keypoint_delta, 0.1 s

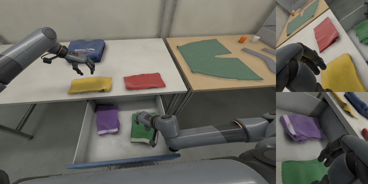R 27 593 217, -4 100 4, -73 -6 68, 41, tips 17 18 123, 26 76 124, 6 75 124, -15 77 121. L -310 418 477, 3 100 0, -96 3 -27, 42, tips 17 -18 124, 26 -76 125, 6 -76 125, -15 -76 121. Base. Head -5 52. Camera 1364, 0 79 61, 100 0 0

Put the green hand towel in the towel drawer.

R488504508511499499494502492t500500500i500501500m500499500r500500500 L500500500496500499504500502t500500500i500500500r500499500 B500500500
